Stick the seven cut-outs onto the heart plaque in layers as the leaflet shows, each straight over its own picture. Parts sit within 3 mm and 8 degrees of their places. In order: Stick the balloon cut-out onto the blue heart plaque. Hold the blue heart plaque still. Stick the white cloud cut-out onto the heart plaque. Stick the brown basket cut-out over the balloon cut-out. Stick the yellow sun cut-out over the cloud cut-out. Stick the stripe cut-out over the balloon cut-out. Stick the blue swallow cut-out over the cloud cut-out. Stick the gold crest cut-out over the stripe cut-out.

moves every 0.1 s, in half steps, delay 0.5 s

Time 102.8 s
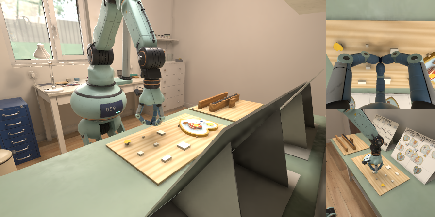C518 R494568409500600500596500529010t500486632i511506632m489506633e455442455

R593502550t500501499i497500499m503499498
R589502550
R579506543
R565512536
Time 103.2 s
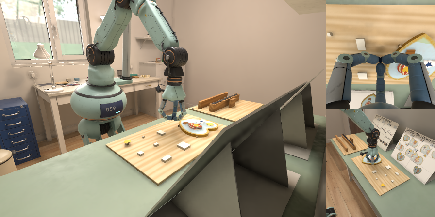C518 R515568421500600500596500529010t500486632i511506632m489506633e465446461

R547522525
R529526515
R515518509
hold
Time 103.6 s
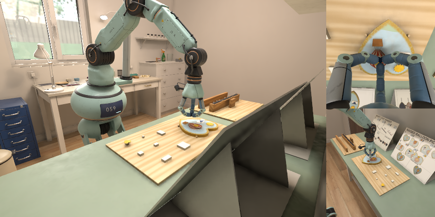C518 R535568433500600500595500530010t500487632i511506632m489506632e475452466

hold
hold
R499508498500498500500
R499516498
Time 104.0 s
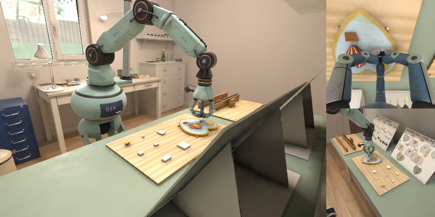C518 R546572439500600501595500530009t500487632i511506632m489506632e482460468

R499518498
R500514500
R500510500
R500508500
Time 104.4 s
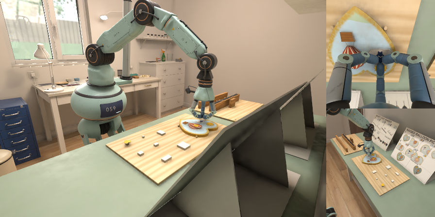C518 R547573439500600500595500530009t500487632i511506632m489506632e482460468

R502506499
hold
hold
Ri499500500m502499499
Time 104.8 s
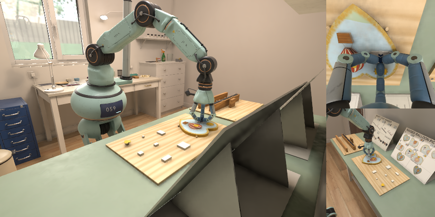C518 R547576439500600501595500531009t500487632i511506632m489506632e483462468

R500504500t500501500i499500500m501500500
Rt500498500i502501500m498501500
Rt500495500i504502500m496502500
Rt500492500i507504500m493504500
Ri507505501m494504501
Rt500498501i504503501
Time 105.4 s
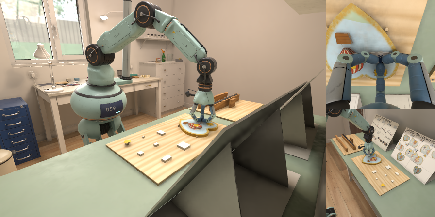C518 R547577439500600500595500531010t500486632i511506632m489506632e483463468

hold
hold
hold
R499480498t500497500i502501500m498502500
